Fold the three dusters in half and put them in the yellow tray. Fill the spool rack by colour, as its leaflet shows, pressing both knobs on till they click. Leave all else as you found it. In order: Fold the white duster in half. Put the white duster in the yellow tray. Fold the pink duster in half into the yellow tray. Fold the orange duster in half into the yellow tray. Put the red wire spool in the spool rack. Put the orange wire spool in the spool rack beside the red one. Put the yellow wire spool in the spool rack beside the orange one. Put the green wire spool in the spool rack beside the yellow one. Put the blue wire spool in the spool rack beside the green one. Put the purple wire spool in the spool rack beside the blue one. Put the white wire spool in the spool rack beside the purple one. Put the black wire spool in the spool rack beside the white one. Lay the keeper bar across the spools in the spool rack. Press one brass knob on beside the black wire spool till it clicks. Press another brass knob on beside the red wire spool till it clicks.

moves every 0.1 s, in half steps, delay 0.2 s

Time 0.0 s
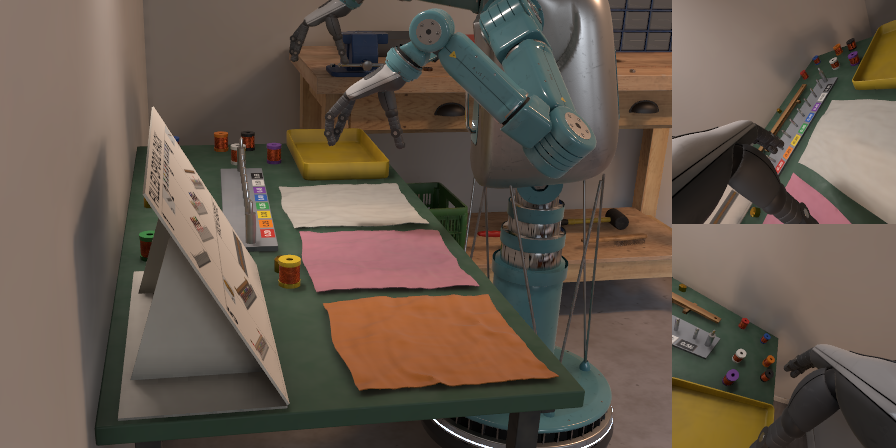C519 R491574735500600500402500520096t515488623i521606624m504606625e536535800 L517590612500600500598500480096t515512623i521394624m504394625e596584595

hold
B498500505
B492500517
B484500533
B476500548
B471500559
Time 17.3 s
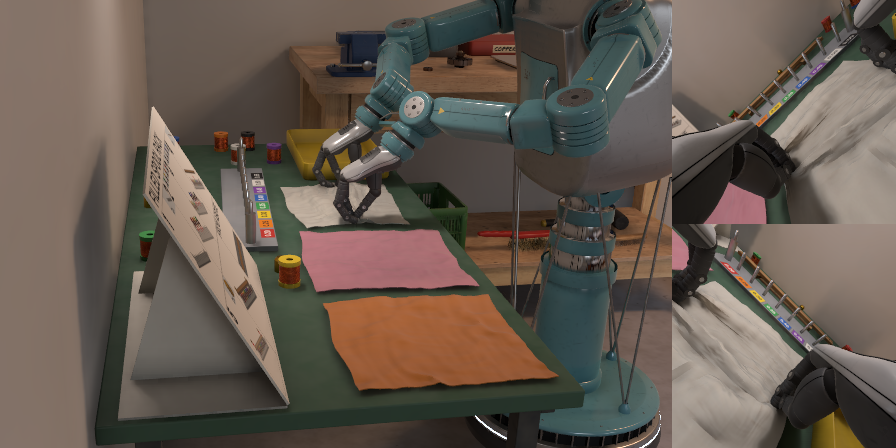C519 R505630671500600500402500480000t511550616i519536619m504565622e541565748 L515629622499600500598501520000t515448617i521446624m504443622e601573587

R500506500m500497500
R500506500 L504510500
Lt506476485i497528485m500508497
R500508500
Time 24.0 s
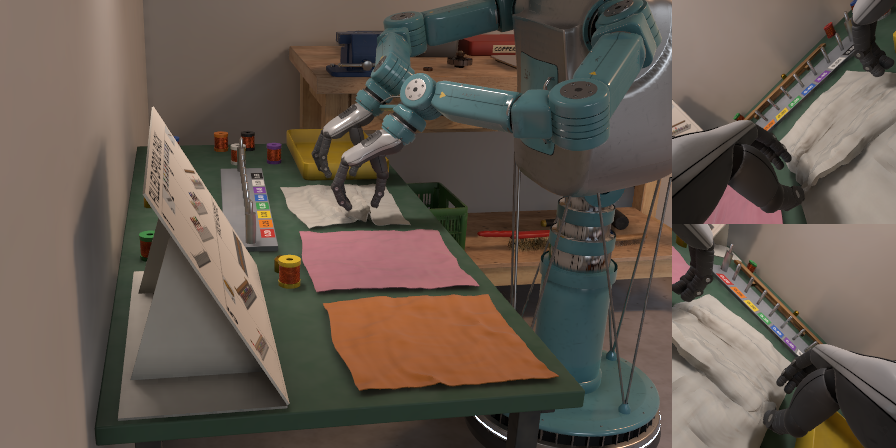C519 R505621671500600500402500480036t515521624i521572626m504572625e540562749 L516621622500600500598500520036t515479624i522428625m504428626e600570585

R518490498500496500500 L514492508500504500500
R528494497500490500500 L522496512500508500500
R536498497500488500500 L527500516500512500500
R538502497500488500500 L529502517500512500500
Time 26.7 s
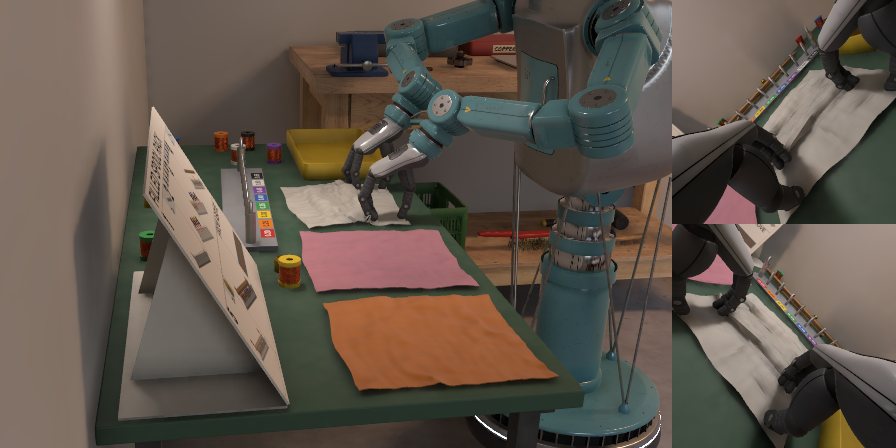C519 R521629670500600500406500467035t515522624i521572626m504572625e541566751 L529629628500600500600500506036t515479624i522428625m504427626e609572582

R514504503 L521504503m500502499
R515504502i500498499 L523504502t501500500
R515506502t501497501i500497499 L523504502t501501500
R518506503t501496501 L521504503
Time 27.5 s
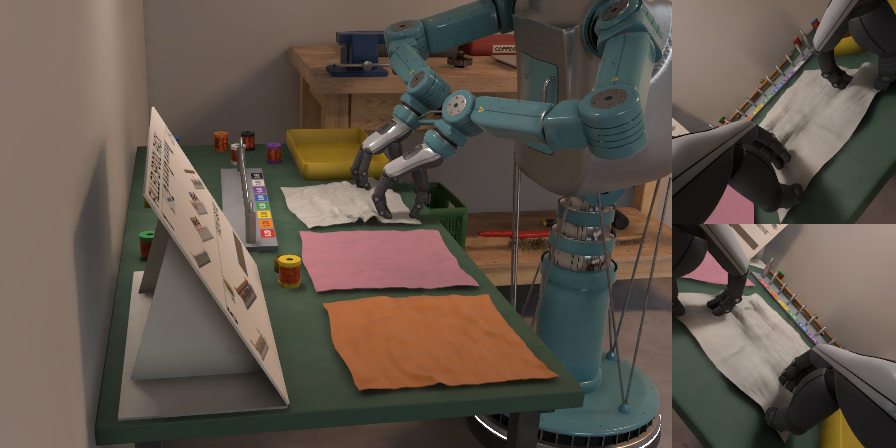C519 R526629671500600500406500467032t515525624i521571625m504573625e541567751 L535629630499600500600501506033t515476624i522428625m504428625e613572581

R513504502t500493501m500499500 L520504502t500506501
R515504502t500492501 L518506503
R513504502 L515506502t500501500i500504499
R508506502m500499500 L514506503t500498500i500505499
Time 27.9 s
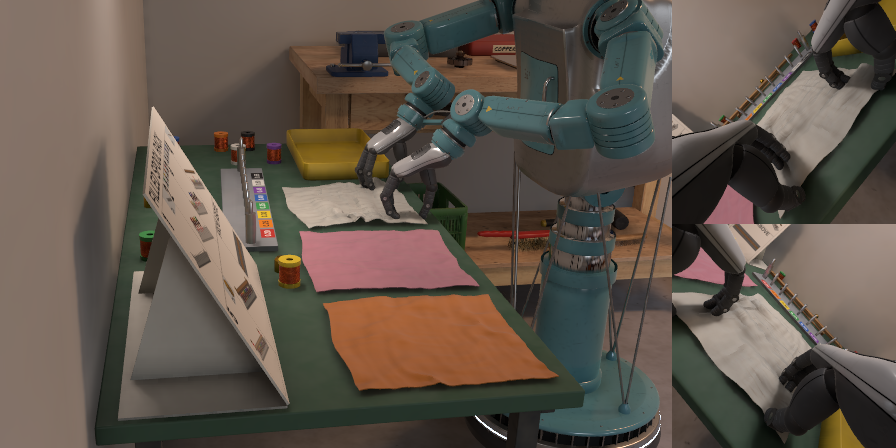C519 R528629671500600500406500467034t515523624i521572625m504572625e541568751 L539629630499600500600501506039t515480625i521425626m504428626e615571580

R506506501 Li500506498m500500499
Rt501493500 Lt500498500i501505499
Rm500500499 Li501501500
Rm500500499 Li500498501
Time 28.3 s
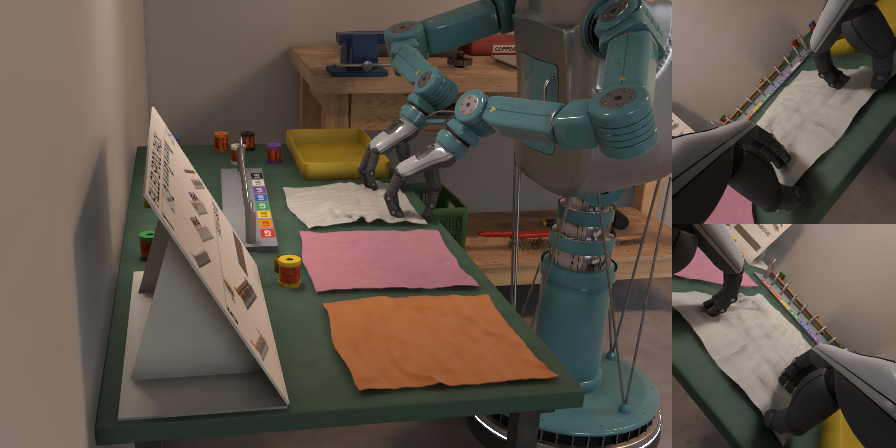C519 R529629672500600500406500467035t515522625i521572625m504572625e541568752 L541629631499600500600501506035t515479625i521429625m504427625e616571579

Ri500501501 L502504499
Rt500505500i500497500m500498500
Rt501515497i499491498m500495499
R503502501t501516497i499490498 L500502500t501505499i500494500m500497500
R500492500t501507498i500498499m500501500 L499494498t501512500i500487500m500491501
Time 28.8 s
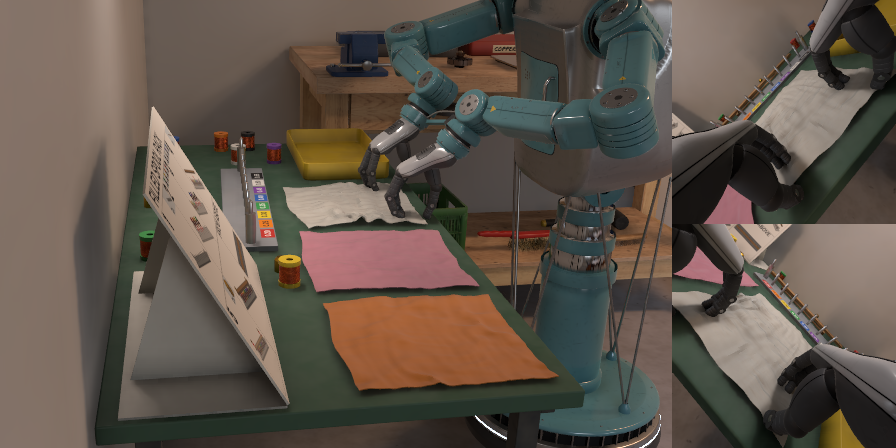C519 R530629672500600500406500467035t515522624i521572625m504571625e541568752 L541629631500600500600500506033t515477625i521430625m504428625e617571579

R494482499t500488501i501511501m500510501 L496484498t501513500i500484500
R486474497t499479503i501517502m500513502 L485474498t500507500i500491500m500494500
R474476495m500510501 L470476497i500499500
R460484492500498500500 L454484493t499499500i500503500
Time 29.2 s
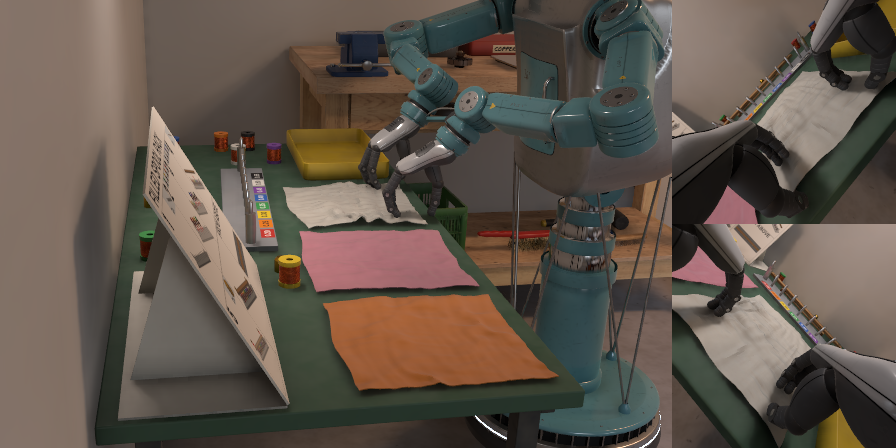C519 R529627672500600500406500467031t516526623i521571625m504574625e541567752 L541627630500600500600500506055t516488624i521416625m504420626e616571579

R451494490m500502500 L445492492
R448496488 L443496491500498500500
R448496488e497488492 L444498493
R449498489497498499500e497488492 L441498492
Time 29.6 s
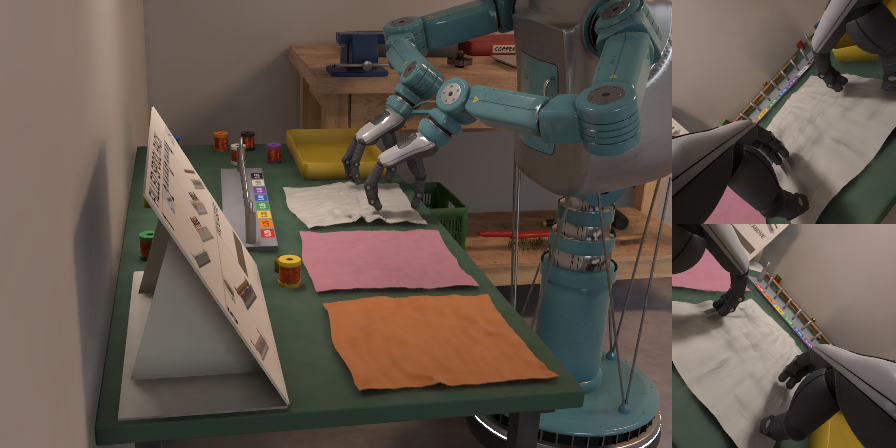C519 R521624670500600500406500466053t515513625i521581626m504581625e540565751 L531624629500600500600500506055t515488624i521418625m504419625e611571581

R453502492 L445500492
R464510494 L459510495
R478520495 L476522496
R491524496 L489524497
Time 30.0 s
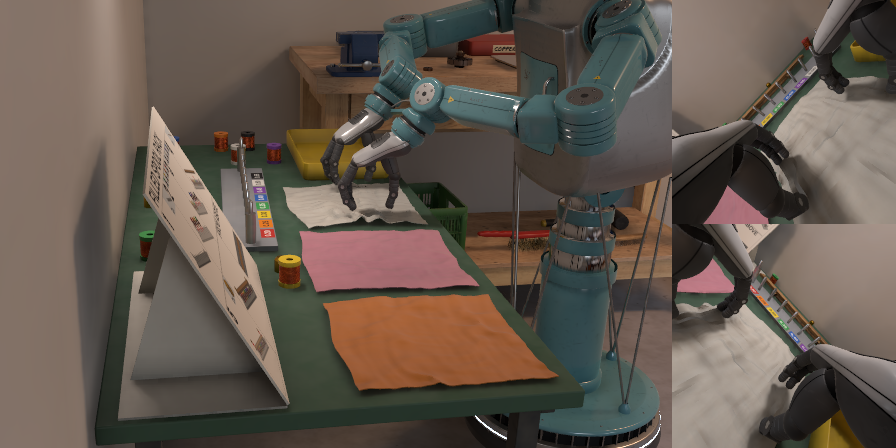C519 R511624668501600499406500465054t515512625i521581626m504581625e540563750 L519623627500600500600500507054t515488624i521418625m504419625e603572585

R497520499 L497518499500498500500
L501510502
hold
hold
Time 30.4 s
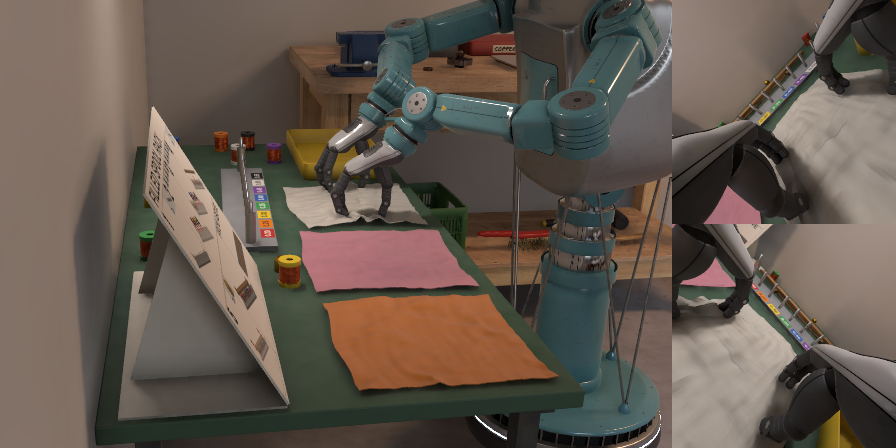C519 R508628667500600499406500465054t515512625i521581626m504581625e541565748 L517628627500600500600500507054t515488624i521418625m504419625e601574587

hold
R500502500 L499502498
R500504500 L499504498
R500506500 L500506500
R500508500 L500506500
R500508500 L500506500
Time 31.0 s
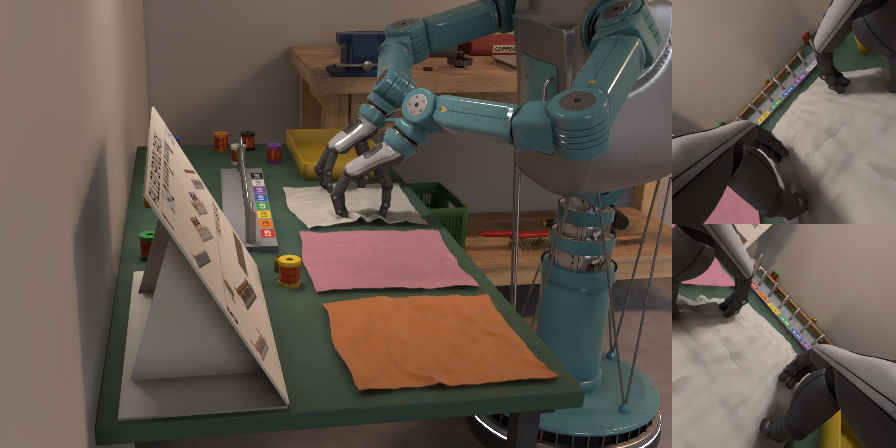C519 R509628667500600499406500465054t515512625i521581626m504581625e541566748 L517628627500600500600500508054t515488624i521418625m504419625e601575587

L500506500
R500508500502500499500
hold
L502508499m500499501
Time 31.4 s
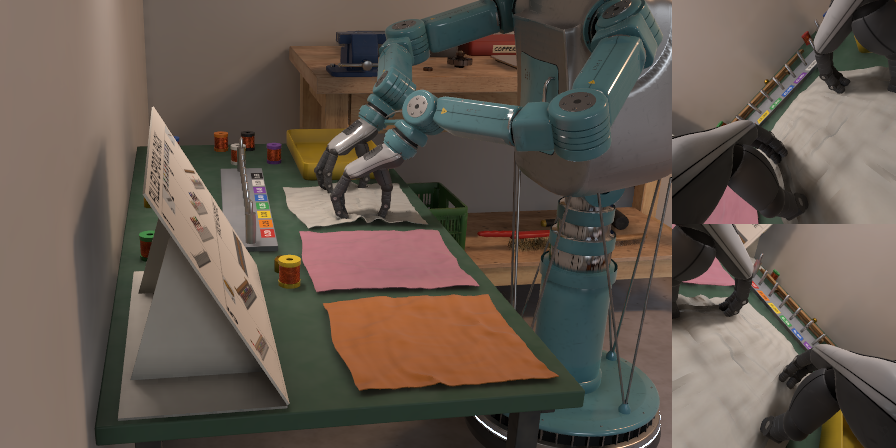C519 R508629667500600499406500465054t515512625i521581626m504581625e541566748 L517629627500600500600500508054t515488624i521419625m504419625e602575587

Rt500500499 Lt501499500
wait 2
Rt500504500i500496500m500496500 Lt500496500i500504500m500504500
Rt500510500i500491499m500491500 L500506500t500490500i500510500m500509500
Rt500512501i500488500m500488500 Lt500488500i500512500m500512500
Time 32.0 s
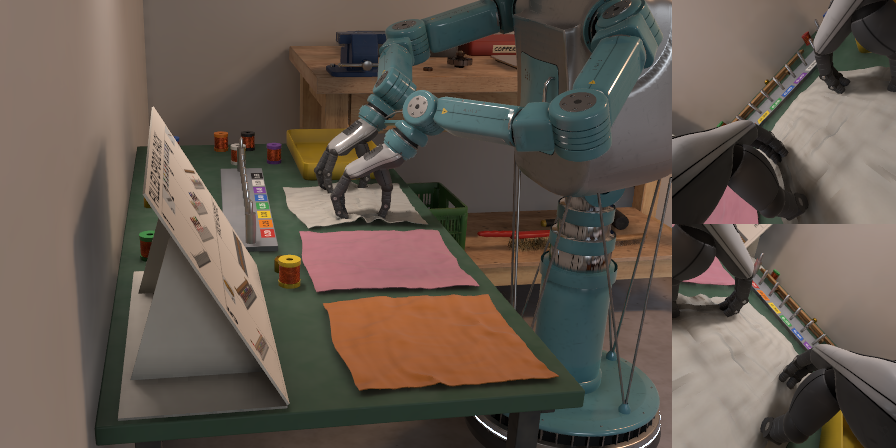C519 R508629667500600500406500465054t515512624i521581626m504581625e541566748 L517629627499600500600501507054t515488624i521419625m504419625e602575587

Rt500511500i500488500m500495500 Lt500488500i500512500m500512500
Rt500510500i500496500m500502500 Lt500490500i500505500m500499500
R501508502t501501500m500499500 Lt500496500i500504500
Rt501505499i500497499m500496499 L502508499t500495500
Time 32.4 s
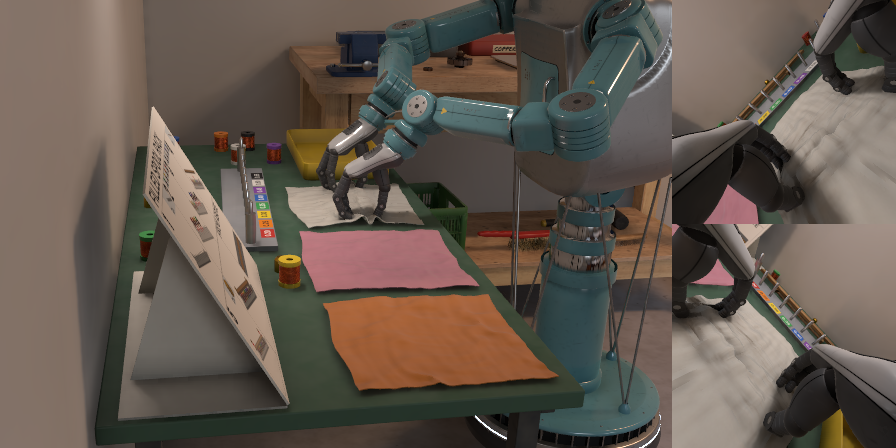C519 R509629667500600500406500465037t514519625i521569626m504574626e541566748 L517629627499600500600501507034t515478625i521431626m504428626e601575587

Rt501509498i499494499m500493499 Lt501497499i500504499m500504500
R498506501t501510498i499494499 Lt501492498i500506498m500507499
Rt501510498i500495499m500495499 Lt501490497i500508498m500509499
Rt501508499 L502506499i500505499m500507499
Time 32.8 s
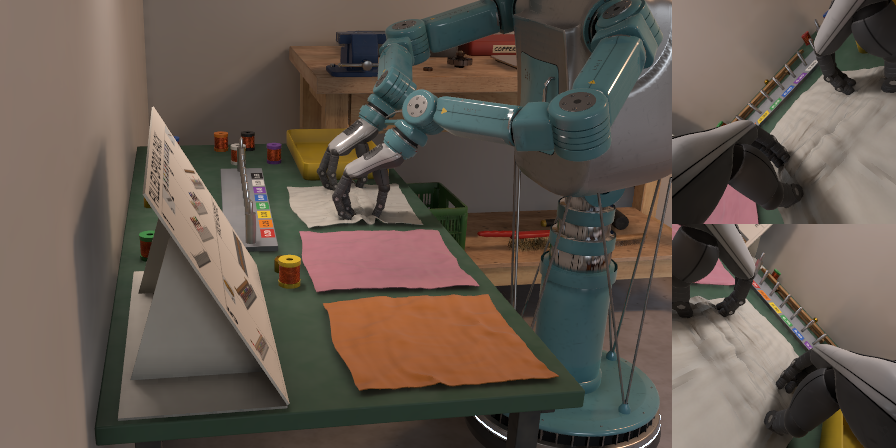C519 R509629667501600500406501465032t514522624i521565625m504572625e541566748 L517629627500600500600500508032t515476625i521434625m504425626e601575587

R498506501t501506499i500497500m500497500 L504506500
Rm500497500 Lt500497500m500504500
Rt501505499i500498500m500497500 Li500501500m500504499
R501508502t500505500i500497500m500496500 L502508499t500498500
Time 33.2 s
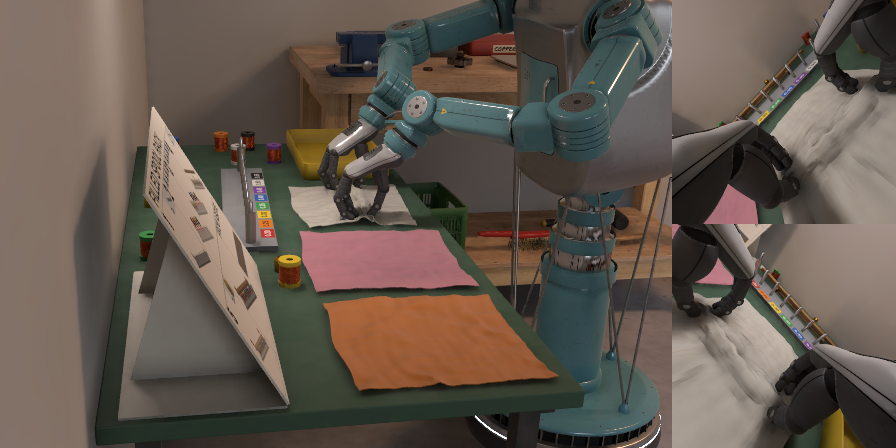C519 R509629667501600500406500465021t515528623i521561624m504569624e541566748 L517629627500600500600500507017t516467622i521440624m504430625e602575587

Rt500504500 Lt500497500i500502500m500505500
Rm500496500 Lt500499500m500504500
R501508502t500502500
Rt500499500 Lt500502501i500500501
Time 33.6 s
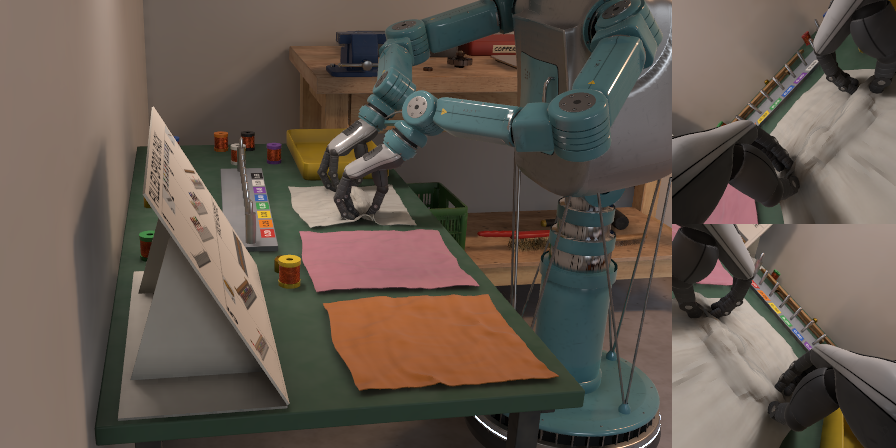C519 R508629667500600499406500465015t516533623i521558624m504568625e541566748 L517629627499600500600501507014t516465623i521441624m504432625e602575587

Rt500498500i500501500 Lt500503501i500499501
Rt500497500 Li500498501
Rt500497501i500502501m500497500 Lm500503500
L504510500t499502500
Rt500497501
hold
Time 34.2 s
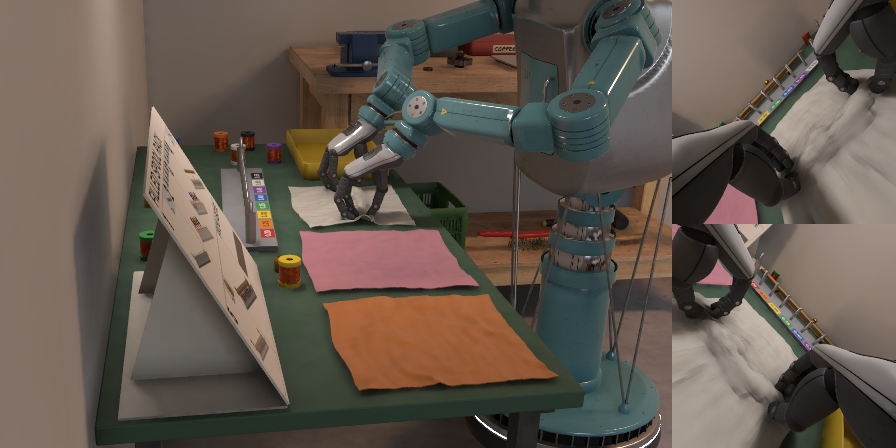C519 R508629667500600499406499465016t516532623i521559625m504567625e541566748 L517629627499600500600501507017t515468624i521441625m504432625e602575587

hold
Rt500502500i500498500m500496500 L504508500t500497500i500501500m500504500
Rt500506499i500496499m501494499 Lt501493498i500504499m500505499
R504508502i500496498 Lt501493498
R504508502t500506499i500496499 Lt501494499
R504506502t500504499m500494499 Lm500505499
Lt500498500
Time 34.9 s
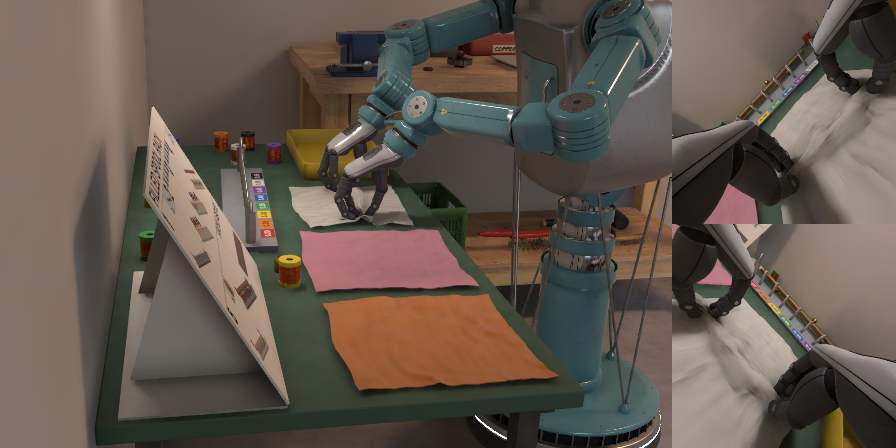C519 R508629667500600500406499465010t516535623i521556624m504566625e541566748 L517629627499600500600501507011t516464622i521443624m504434625e602575587

Rt500503499i500498499m500495499 Lt500498499i500502499
Rt500503499i500498499m500496499 Lt500498499
R501506502 Lm501504500
Ri500498500 Li500502500
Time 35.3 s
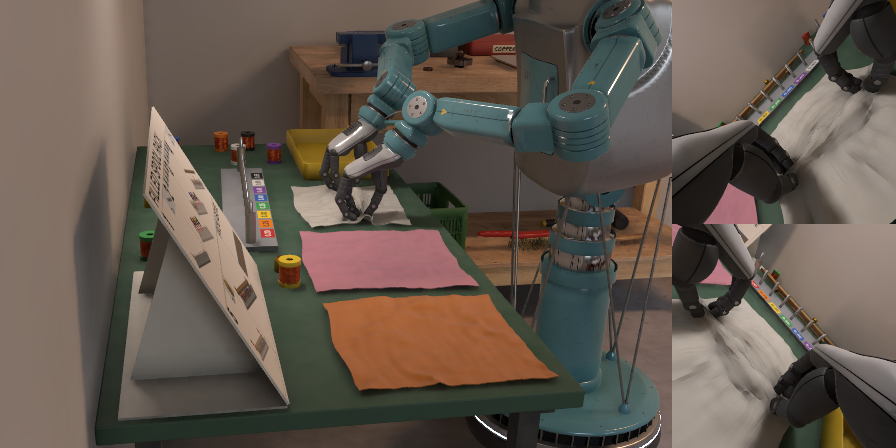C519 R508629667500600500406500465005t516538623i521554624m504562624e541566748 L517629627499600500600501507007t516462622i521444624m504435624e602575587

Rm500497500
R501508502 Lt500498500
Rt500503499i500498499
R503506501t500504499i500498499m500497499 Li500502499m500504499
